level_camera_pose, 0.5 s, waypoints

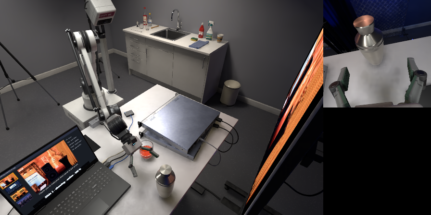R -59 785 529, 61 57 -54, -66 0 -75, 126. Base. Camera 927, 1 62 79, 100 -1 0
R485696382561557446434500425126 B500500500

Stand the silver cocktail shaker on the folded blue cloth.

R488698380561557445433500425126
